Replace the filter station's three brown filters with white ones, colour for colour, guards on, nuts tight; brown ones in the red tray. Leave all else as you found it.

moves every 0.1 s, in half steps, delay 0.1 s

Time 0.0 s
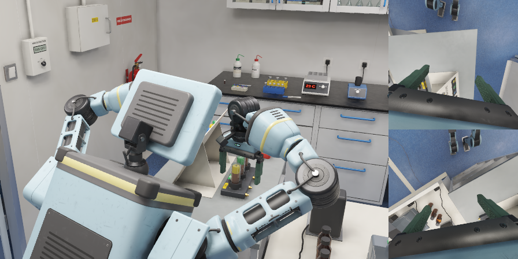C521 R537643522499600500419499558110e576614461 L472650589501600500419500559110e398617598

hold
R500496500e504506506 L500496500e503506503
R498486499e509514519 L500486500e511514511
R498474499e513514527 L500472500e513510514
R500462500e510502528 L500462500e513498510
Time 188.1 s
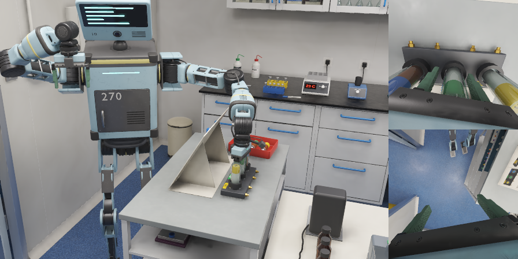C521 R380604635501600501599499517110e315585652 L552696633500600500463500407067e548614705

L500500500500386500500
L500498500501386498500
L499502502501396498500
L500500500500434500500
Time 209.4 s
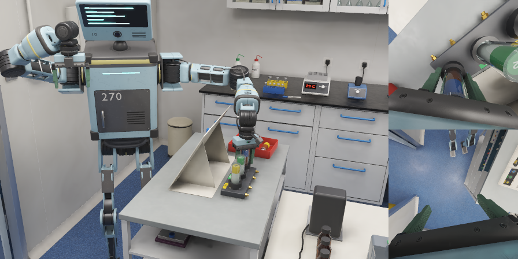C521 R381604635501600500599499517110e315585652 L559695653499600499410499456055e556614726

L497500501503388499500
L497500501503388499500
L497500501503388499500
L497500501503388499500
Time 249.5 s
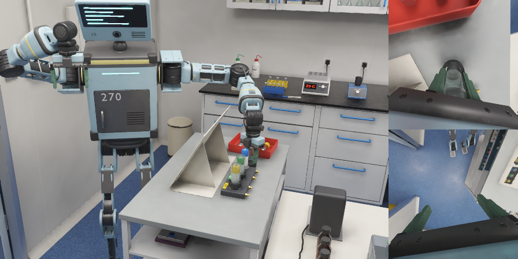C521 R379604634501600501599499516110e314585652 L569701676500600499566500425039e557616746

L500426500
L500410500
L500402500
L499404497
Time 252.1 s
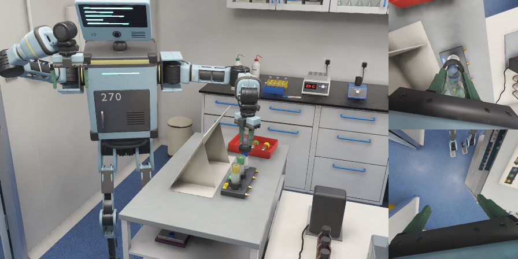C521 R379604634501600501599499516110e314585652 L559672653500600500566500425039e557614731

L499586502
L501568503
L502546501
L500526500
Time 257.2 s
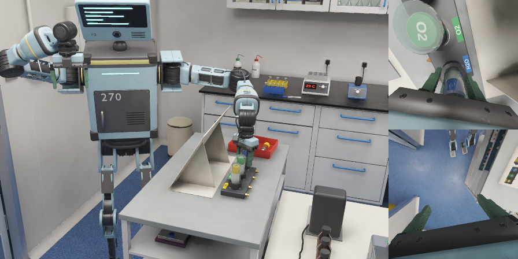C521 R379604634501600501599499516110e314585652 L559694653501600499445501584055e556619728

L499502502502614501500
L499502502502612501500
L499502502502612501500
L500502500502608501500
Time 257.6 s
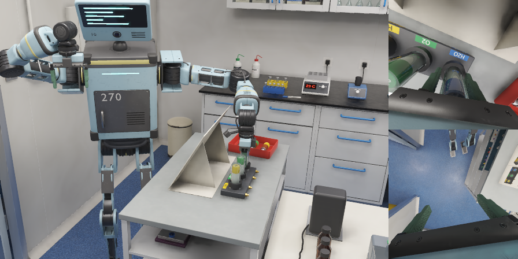C521 R379604634501600500599499516110e314585652 L558694653501600499538501593055e556619728

L500502500502570501500
L500502500502526501511
hold
hold
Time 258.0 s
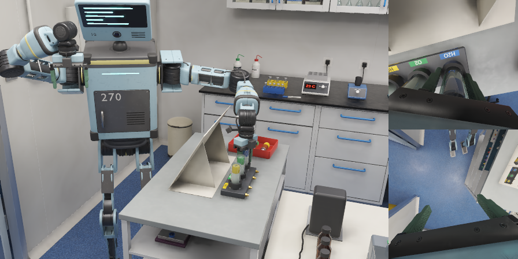C521 R379604634501600500599499516110e314585652 L558694653500600499572501569058e556619728

hold
hold
hold
L500500500501452498500e500492496
L500500500501404498500
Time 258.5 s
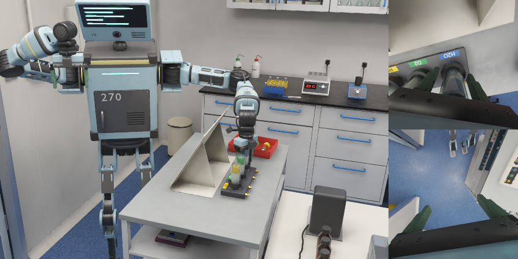C521 R379604634501600500599499516110e314585652 L558695653500600500561500579066e556619727

L500498500500390500500
L499502502500388500500
L500500500500388500500
L500500500501386498500
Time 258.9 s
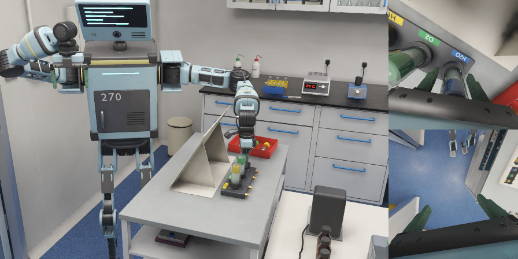C521 R379604634501600501599499516110e314585652 L558695653500600500492500600066e556619727

L500500500501386498500
L500500500498386499500
L500500500500388500500e500494500
L500500500501388498500
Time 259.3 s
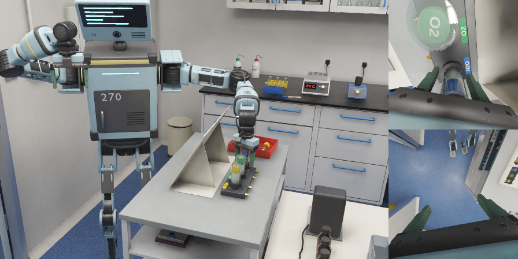C521 R379604634501600500599499516110e314585652 L558695653500600500413500550066e556619727

L501500498501388498500
L499502502500386500500
L500500500500386500500
L500500500501388498500
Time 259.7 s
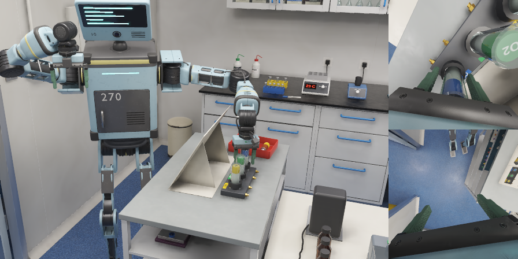C521 R379604634501600501599499516110e314585652 L558695653499600500402499478066e556619727

L500500500501386498500
L500500500501386498500
L500500500500388500500e500494500
L500500500500388500500
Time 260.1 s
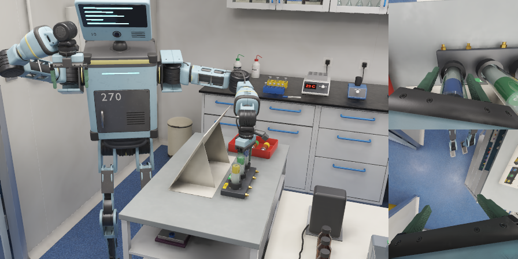C521 R379604634501600500599499516110e314585652 L558695653499600500462500407066e556619727

L501498498501386498500
L500502500501386498500
L500500500501388498500
L499500502500396500500
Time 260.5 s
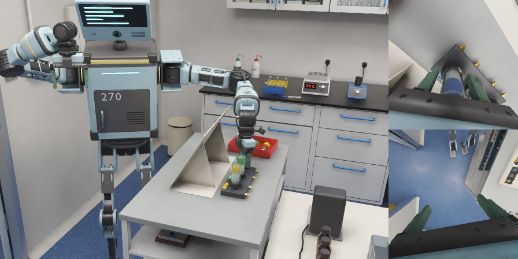C521 R379604634501600501599499516110e314585652 L558695653500600500536500407066e556619727

L500500500500434500500
L500500500500476500480
hold
hold
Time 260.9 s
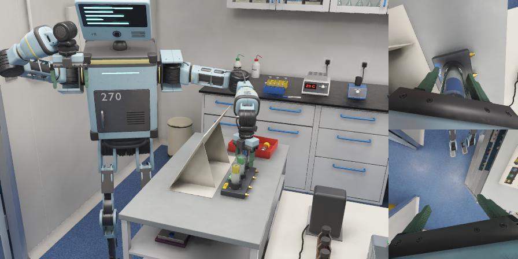C521 R379604634501600500599499516110e314585652 L558695653500600500570500428058e556620728

hold
L500500500500508500500
L500500500500548500500
L499502502500590500500e501494498
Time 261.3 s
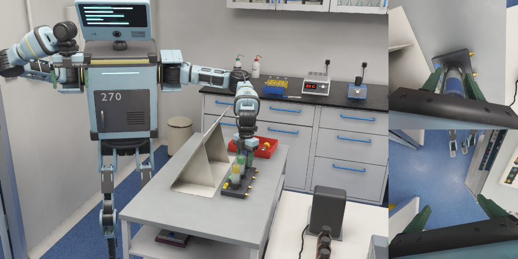C521 R379604634501600500599499516110e314585652 L558695653500600500564500423055e556620728

L499502502500608500500
L500502500500614500500
L500502500499614502500
L500502500501612503500
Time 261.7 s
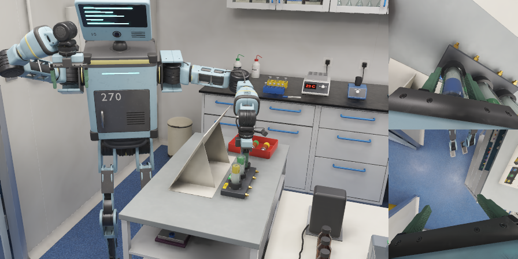C521 R379604634501600500599499516110e314585652 L558695653500600500488500401055e556619728

L500502500502612501500
L500502500499614502500
L500502500499612502500
L500502500499612502500e501494498
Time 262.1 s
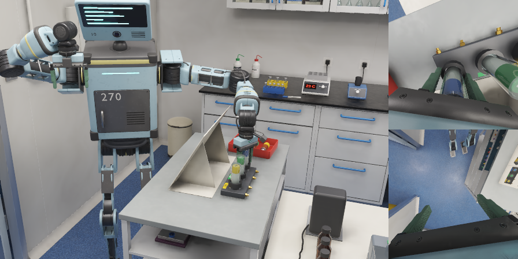C521 R379604634501600500599499516110e314585652 L558695653500600500417500444055e556619728

L500502500499612502500
L500502500501612503500
L500502500501614503500
L500502500501614503500
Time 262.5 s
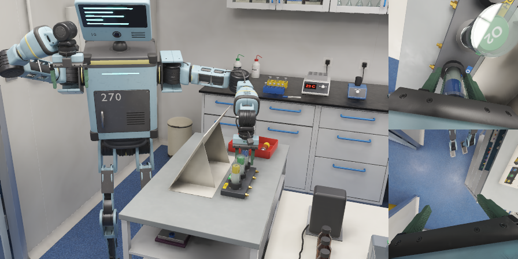C521 R379604634501600500599499516110e314585652 L559695653501600500406501535055e556619727

L500502500501612503500
L500502500501614503500
L499502502501614503500
L499502502501612503500e500494500
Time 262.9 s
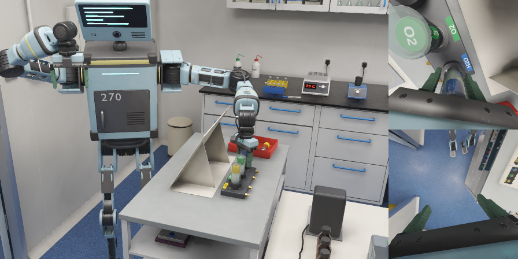C521 R379604634501600500599499516110e314585652 L559695653501600499456501590055e556619728

L499502502503612503500
L499502502504612502500
L499502502502612501500
L499502502502612501500
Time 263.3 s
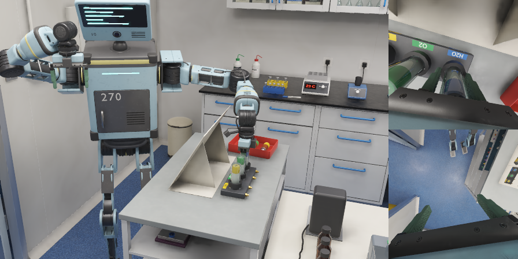C521 R379604634501600501599499516110e314585652 L559695653500600499538501592055e556619728

L499502502502608501500
L499502502502570501500
L499500502502526501511
hold
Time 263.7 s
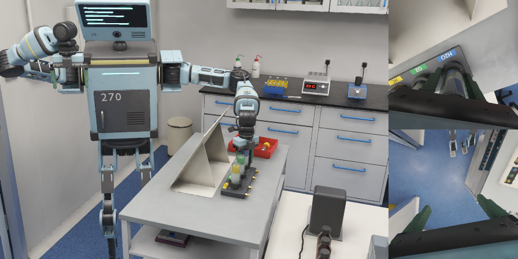C521 R379604634501600501599499516110e314585652 L558695653500600500586500551064e556619728

L500500500
hold
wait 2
L500500500501452498500
L500500500501404498500e500494496
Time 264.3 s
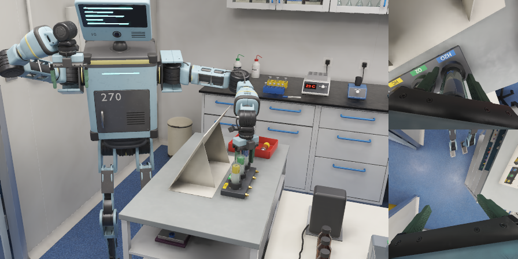C521 R379604634501600500599499516110e314585652 L558695653500600500586500551066e556619728

L500500500500388500500
L501498498498388499500
L500502500501388498500
L500500500501388498500
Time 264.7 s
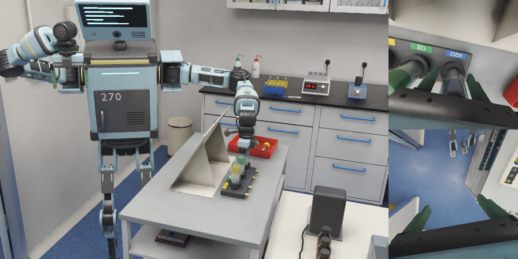C521 R379604634501600500599499516110e314585652 L558695653500600500525500597066e556619727

L500500500500386500500
L500500500500388500500
L500500500501388498500
L500500500501388498500e501494498
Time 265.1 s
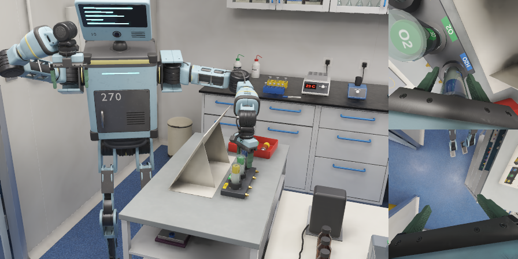C521 R379604634501600500599499516110e314585652 L558695653500600500443500582066e556619727

L500500500498386499500
L500500500498386499500
L500500500501388498500
L500500500501388498500
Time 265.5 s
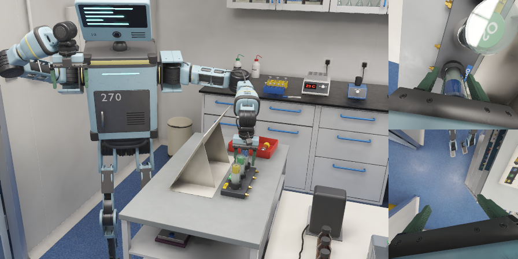C521 R379604634501600500599499516110e314585652 L558695653500600500401500510066e556619728

L500500500500388500500
L500500500500386500500
L500500500501386498500
L500500500501388498500e499494497
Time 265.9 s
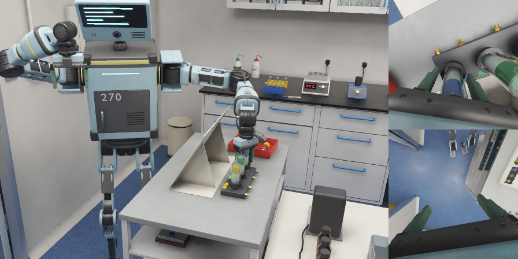C521 R379604634501600500599499516110e314585652 L558695653500600500427500432066e556620728

L498500499500388500500
L500500500500386500500
L499504502501388498500
L501500498501396498500
